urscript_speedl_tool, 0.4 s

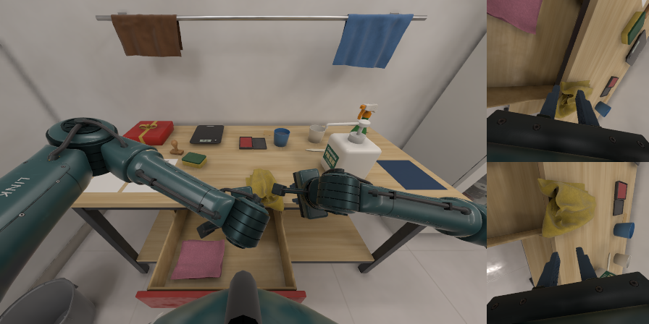R 156 373 326, -4 75 66, -14 -66 74, 30. L -1 386 283, -2 74 67, -13 -67 74, 30. Base. Head 0 38. Camera 1218, 0 62 79, 100 0 0

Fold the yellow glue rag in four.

speedl(in_tool([0.018, -0.099, -0.012, -0.39, -0.09, 0.27]), a=5) # right
rq_move(184) # right
speedl(in_tool([0.003, -0.047, 0.021, -0.37, -0.05, 0.26]), a=5) # left
rq_move(186) # left
set_base([0.000, 0.000, 0.000])
set_head([0.00, 0.00])
